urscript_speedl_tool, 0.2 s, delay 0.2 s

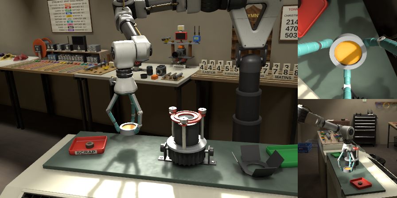R -100 440 975, 0 100 0, 96 0 27, 67, tips 0 -38 199, 35 21 199, -35 20 199. Base. Camera 1364, -2 32 95, 100 5 0

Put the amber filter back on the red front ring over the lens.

speedl(in_tool([-0.059, 0.050, -0.204, 0.00, 0.00, 0.00]), a=5)
rq_move(180)
set_thumb([0.000, 0.000, 0.000])
set_index([0.000, 0.000, 0.000])
set_middle([0.000, 0.000, 0.000])
set_base([0.000, 0.000, 0.00])
